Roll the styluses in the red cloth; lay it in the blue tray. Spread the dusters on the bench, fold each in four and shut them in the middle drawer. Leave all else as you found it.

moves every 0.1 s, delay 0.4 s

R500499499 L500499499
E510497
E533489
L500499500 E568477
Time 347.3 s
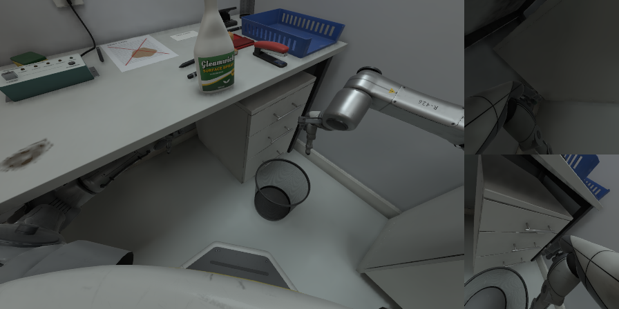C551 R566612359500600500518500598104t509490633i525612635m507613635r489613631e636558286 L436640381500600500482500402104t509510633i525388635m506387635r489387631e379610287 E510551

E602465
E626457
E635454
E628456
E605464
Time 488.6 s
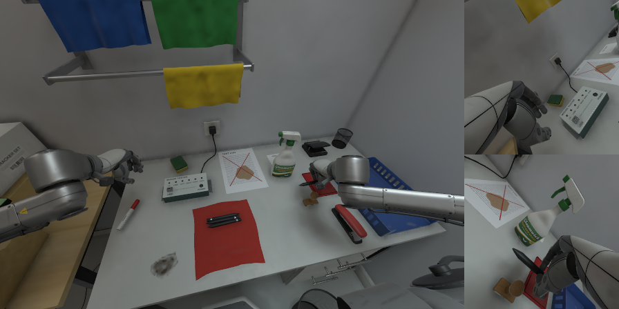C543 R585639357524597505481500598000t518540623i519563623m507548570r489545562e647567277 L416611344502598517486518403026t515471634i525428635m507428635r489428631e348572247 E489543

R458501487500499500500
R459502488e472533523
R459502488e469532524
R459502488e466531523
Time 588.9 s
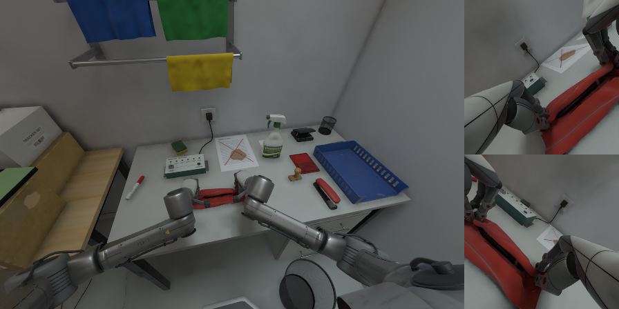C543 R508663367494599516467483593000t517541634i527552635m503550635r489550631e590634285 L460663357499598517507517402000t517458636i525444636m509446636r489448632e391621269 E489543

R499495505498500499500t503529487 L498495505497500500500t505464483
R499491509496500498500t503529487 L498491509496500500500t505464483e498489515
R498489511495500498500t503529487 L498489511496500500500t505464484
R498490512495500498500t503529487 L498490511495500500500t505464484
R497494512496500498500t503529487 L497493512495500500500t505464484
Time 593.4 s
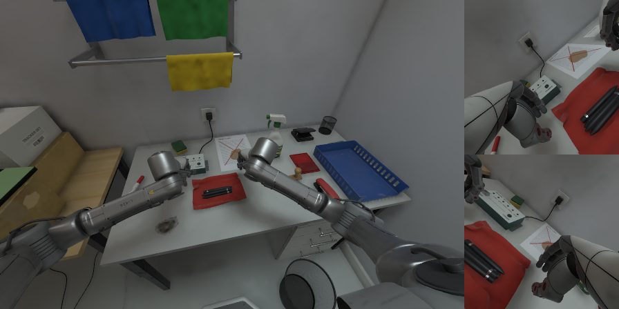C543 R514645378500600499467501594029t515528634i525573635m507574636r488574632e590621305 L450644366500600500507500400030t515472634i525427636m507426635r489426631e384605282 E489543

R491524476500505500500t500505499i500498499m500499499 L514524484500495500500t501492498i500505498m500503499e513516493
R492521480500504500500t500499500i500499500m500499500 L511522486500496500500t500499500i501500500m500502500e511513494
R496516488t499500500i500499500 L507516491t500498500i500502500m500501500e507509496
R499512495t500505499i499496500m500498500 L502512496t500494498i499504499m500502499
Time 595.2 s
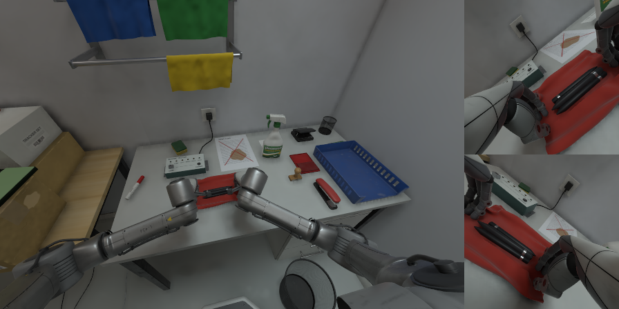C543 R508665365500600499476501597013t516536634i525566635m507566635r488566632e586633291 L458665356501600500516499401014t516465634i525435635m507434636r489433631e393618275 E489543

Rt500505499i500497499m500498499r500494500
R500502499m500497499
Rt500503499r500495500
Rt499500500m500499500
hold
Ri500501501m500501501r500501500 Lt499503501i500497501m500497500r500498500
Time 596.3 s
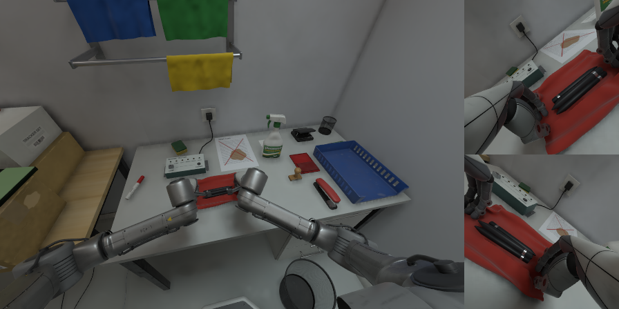C543 R508666365500600499476501597008t517539633i525563634m507563635r488559632e586633291 L458665356501600500516500401014t516464634i525434635m507434635r489433631e392618275 E489543

R501501496i500504501m500504501r500502500 L501501496i500497500m500498500r500497500
R501501495t498487501i500508501m500508501r500505500 L501501495t498513500i500494500m500495500r500494500
R501501495t498489501i500506501m500505501r500502500 L500501495t499509500i500498500m500498500r500498500
R501502495t498487500i501509500m500508500r500505500 L500500495t498511500i500495500m500495500r500495500
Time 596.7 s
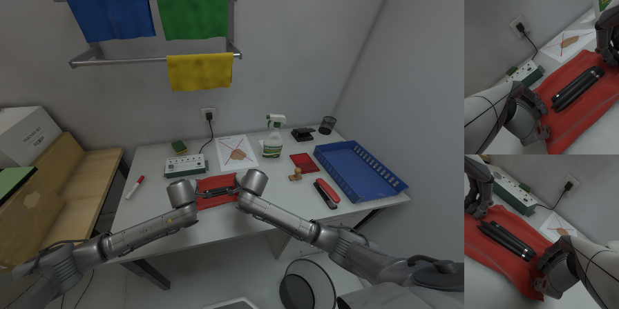C543 R509665364500600499476501597016t516536633i525568635m506568635r488569632e586633290 L459665355501600500517500401022t516468634i525430635m507429635r489429631e392619274 E489543

R501502496t498491500i501506500m500505500r500502500 L501500496r500497500
R501502496t498489500i501509500m500508500r500505500 L501501496t498510500i500493500m500494500r500494500
R502502496t498490501i500508501m500507501r500504500 L501501496t499506500i500495500r500497500
R502502495t498489500i500511500m500510500r500507500 L501501496t499508500i500492500m500493500r500494500
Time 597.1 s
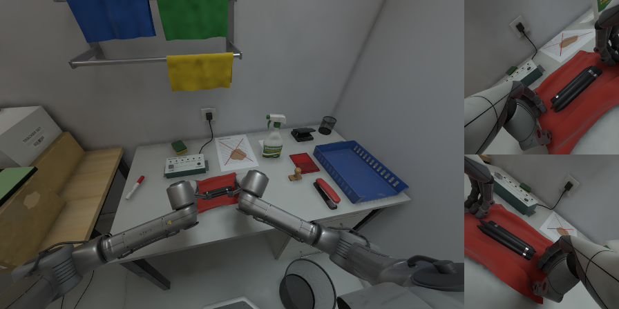C543 R509665362500600499476501597029t515528634i524573635m506574635r488573632e586633289 L459665354501600500517499401035t514477634i525425635m507425635r488424631e392619274 E489543

R501502496i500510500m500509501 L501501496m500494501r500497500
R501502496t498489499i500512499m500511500r500507500 L501501496t499508500i500491500m500491501r500494500
R501501496t498490500i500508500 L500501496t499505500r500497500
R501501495t498489500i500509500m500511501r500506500 L500501496t499507500i500492500m500490501r500494500
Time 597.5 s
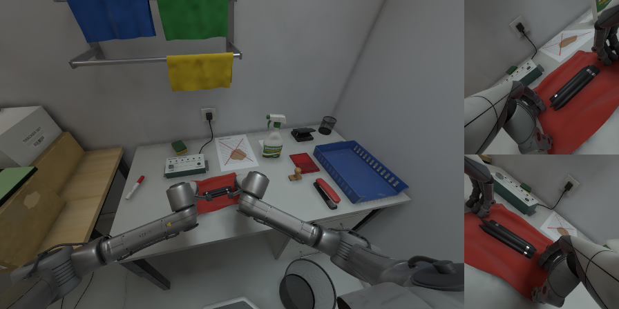C543 R509665361500600499476501597044t513519634i525580635m506580635r488578632e587634288 L459665352501600500516499401048t513484634i525420635m507420635r488419631e392620273 E489543

R501501496t500498500i500505500m500510500r500506500 L500501496i500497500m500491501
R501501496i500504500m500511501r500507500 L501501496t499506500i500498501m500489501r500494500
R501502496t500501500m500511500r500507500 L501501496i500499500m500490500
R501502496i500499501 L501501496t499505499i500497500m500489500r500495500
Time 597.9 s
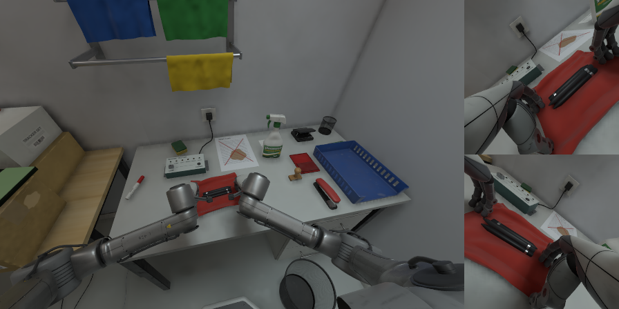C543 R509666360500600499476501597065t512509633i525592635m506589634r488586632e587634287 L459665351501600500517500401062t512490634i525411635m507414635r488413631e392620272 E489543

R501502496t500498501i500500501m500507501r500504499 L500501496500500500500t499505500i500496500m500490500r500495500
R501502496t499497500i500501500m500506501r500504499 L500501497t499505499i500496500m500490500r500495500
R501502496i500501500 L500501497t500501500i500496500m499492500r500495500
R501502496t499496500i500503500m500505501r500504500 L501501496t500501500i500496500m499493500r500496500
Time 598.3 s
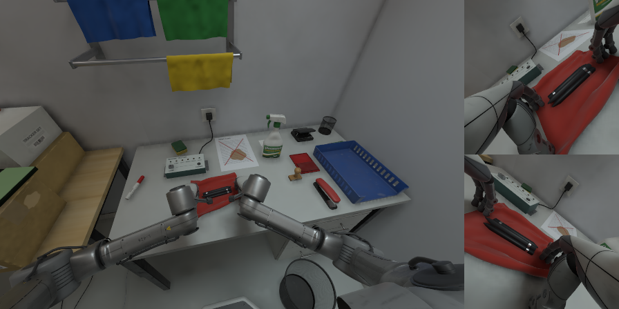C543 R510666358500600500476500597075t511507633i525598635m506599634r488594632e588635286 L460665350501600500517500401074t511496634i525407636m507405635r488407632e392621272 E489543

R501502496t499496500i500503500m500504501r500504500 L501501496t500502500i500495500m500493500r500495500
R501503495t499495500i500504500m500505501r500505500 L501501496t499503500i500496500r500496500
R501503495m500503501 L501501497t499503501i500497500r500497500
R501502496t499496500i500505500m500505500r500505500 L501501497t499505500i500496500m500496500r500496500
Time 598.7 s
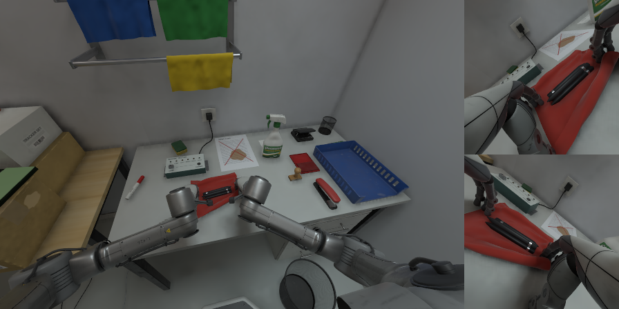C543 R510666357500600500476500597082t511504634i525599635m506605635r488599631e588635285 L460666348501600500517500401086t510501633i525402635m506395635r488401632e392621271 E489543

R501502496m501502500 L501501496m500498501
R501502496t499495500i500505500m501504500r501505500 L500501495t499507499i500495500m500496501r500495500
R501502496 L500501496t499507499
R500502497499500500500m500501501
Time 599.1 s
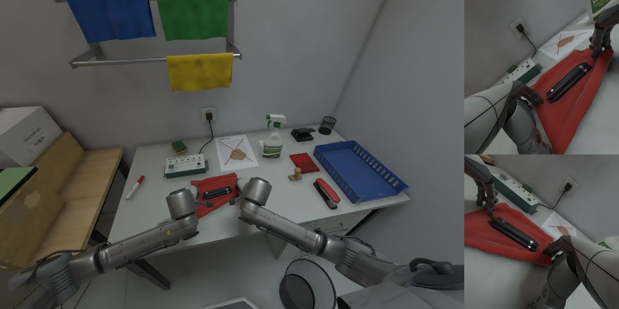C543 R510666356500600501476499597092t510498634i525604636m506610635r488604631e589635284 L460666347500600500517500401093t510502634i525396635m506390634r488396632e392622270 E489543

Rm500499501 Lm500501500
Rm500497501 Lt500496501i500502500r501501500
Lt500490502i499504501m500504500r501504500
R501501499t500503500i500497500m500496501r500497500 Lt500489503i499504501m500504501
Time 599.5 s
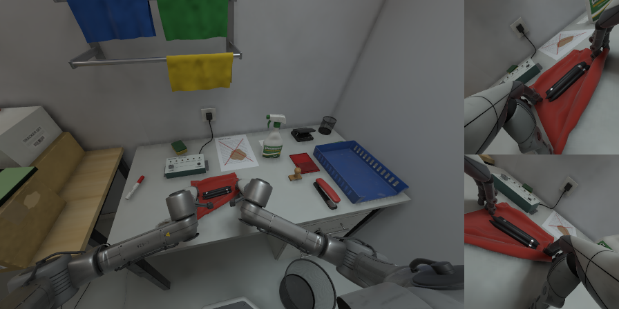C543 R511666355500600500476500597103t509493634i525610635m507614635r489610631e589635283 L460666346501600501517500401104t509510633i525390635m506386635r488390632e392622269 E489543

R501500499497500499500t501506500i500494500m500492500r500493500 Lt500493502r500503500
R501500499496500499500t501509500i500491500m500489500r500490500 Lt500497500
R500499499495500499500t502510500i500490500m500487501r500489500 L500501499t500497500m500503500
R501499498t502510500i500490500m500487501r500489500 Lt499495500i500502500
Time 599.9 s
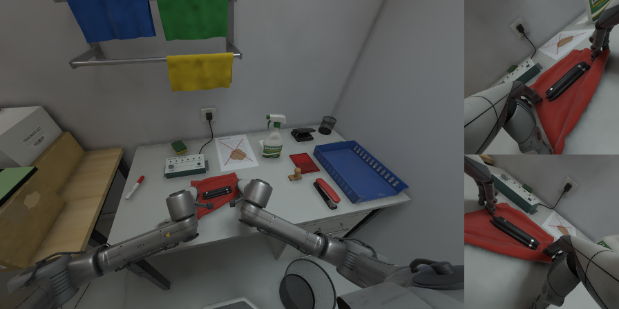C543 R510666354500600501477499597103t509492634i525610635m506614635r489610631e589636283 L460666346500600501517501401102t509508634i525392636m506386635r489391632e392622269 E489543

R501500496497500500500t502510500i500489500m500487501r500489500 Lt499497500i500501500
R502501495t502510500i500489500m500488500r500490500 Lt499499500r500502500
R502501494t502511500i500489500m500488500r500490500 Lt499501500
R502501494t502510500i500495500m500488500r499495500 Lt499502500
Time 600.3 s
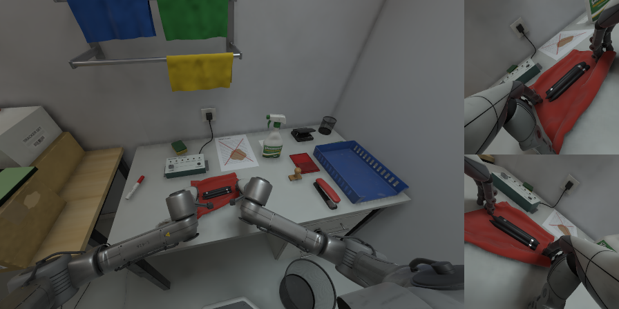C543 R511665354501600498477503597085t511502634i525600636m506606635r489600631e589635284 L461665346501600500517500401095t510502635i524394636m506388635r489394632e392622269 E489543

R501501494498500499500t500503500i500495500m500489500r499495500 Lt499502499i500499499
R501501494t500502500i500496500m500495500r500497500 Lt499502499
R501501494t500498500i500499500m500499500
R502501494t500505499i500497499m500499500r500496500 Lr500501500
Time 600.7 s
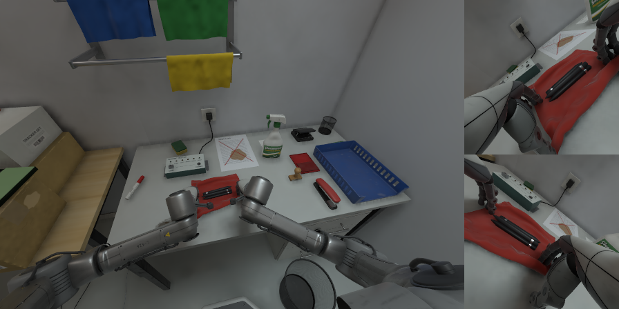C543 R511665353501600496477504597058t513514634i525586636m506592635r489586631e589635284 L461666346501600500517500401093t510501635i524394636m506389635r489396632e392622269 E489543

R502501494t500499500i500498500m500499500r500500501
R502501494t500501500i500499500m500500501r500500501
R502501494499500500500t500506500i499496500m500498500r500497500
R502501494t500501500i500499500m500498500r500501499
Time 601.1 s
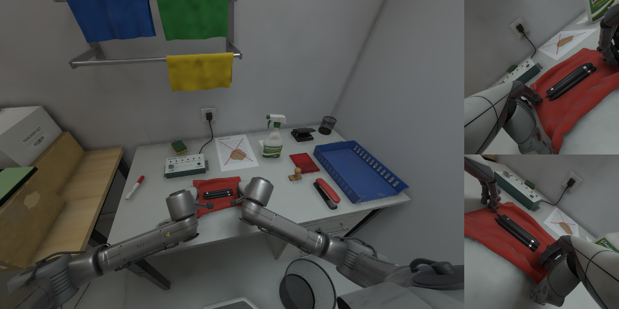C543 R512665351501600495477505597048t513519634i525582636m506583635r489581631e589635283 L461666346501600500517500401096t510503634i524394635m506389635r489396632e392622269 E489543

R501501494498500500500t500503500i500497500r500498499
R501501494t500498500i500501500m500498500r500503500
R501501494t500498500i500501500
R502501494i500502500r500502500
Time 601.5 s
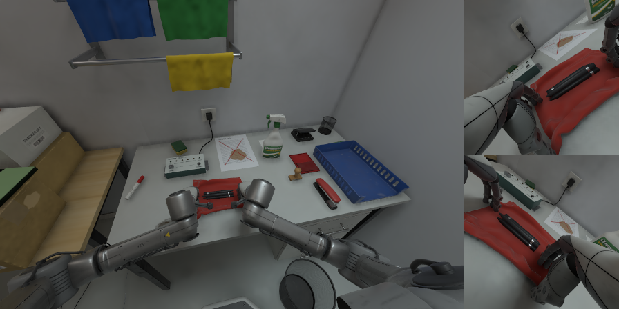C543 R512665349501600494476506597045t514521634i525581635m506583635r489580632e590636282 L461666346501600500517500401096t510503634i524393635m506389635r489397632e392622269 E489543

R502501494499500499500
R501501494
R501501494m500499501
R501501494i500499500
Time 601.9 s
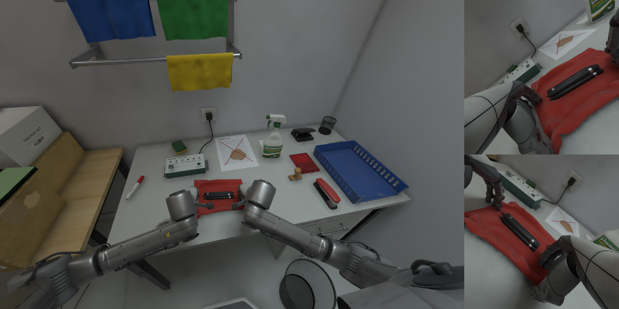C543 R513665347501600493476507597042t514522634i525580635m506581635r489581631e591636281 L461666346501600500517500401096t510504634i524393635m506389635r489397632e392622269 E489543

R501501496499500500500
hold
Rm500499500
hold
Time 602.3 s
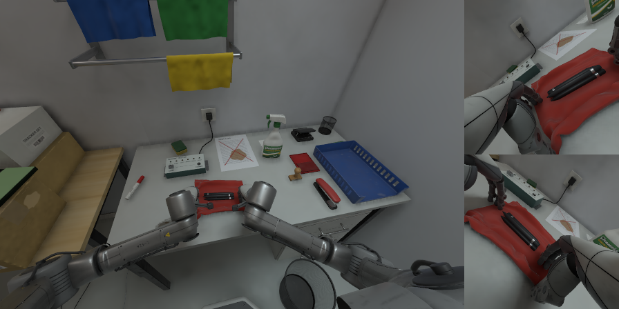C543 R513665346502600493476507597044t514521634i525582635m506581635r489581631e591636280 L461666346501600500517500401096t510504634i524393635m506389635r489397632e392622269 E489543

R501501498t500502500i500497500m500496500r500498500 L500500499t500495501i500503501m500503501
R500498498500499500500i500499500m500499500r500494500 L500496499t500485502i500509502m500506501
R500496498501499500500t501510499i499495499m500497499r500494500 L500493498t501473501i500515502m500510501
R500494499502499500500t500501500i500498500m500498500r500499500 L500491499499501501500t501471499i500515501m500509500
R500495499502499501500t500502500i500496500m500495500r500499500 L501492498t500478498i499512500m500508500r500502500
